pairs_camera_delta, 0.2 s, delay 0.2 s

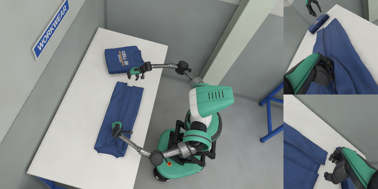R -75 -136 2031, -12 52 85, -96 -27 3, 41, tips 15 19 124, 21 75 125, 4 74 125, -12 75 122, -28 77 109. L -186 285 1898, -12 52 84, 2 85 -52, 10, tips 16 -39 121, 21 -62 124, 4 -65 124, -12 -65 121, -28 -66 109. Base. Camera 2623, 12 -52 -85

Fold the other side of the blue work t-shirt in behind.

R: position x=+0 y=+0 z=+0 grip=+1 thumb thumb_x=+0 thumb_y=+0 thumb_z=+0 index index_x=+0 index_y=+0 index_z=+0 middle middle_x=+0 middle_y=+0 middle_z=+0 ring ring_x=+0 ring_y=-1 ring_z=+0 little little_x=+0 little_y=+0 little_z=+0 | L: position x=+0 y=+3 z=-2 grip=-10 thumb thumb_x=+2 thumb_y=-20 thumb_z=-8 index index_x=-1 index_y=+13 index_z=-4 middle middle_x=+0 middle_y=+10 middle_z=-2 ring ring_x=+0 ring_y=+6 ring_z=+0 little little_x=+0 little_y=+5 little_z=+0 | base forward=+0 left=+0 turn_left=+0.0
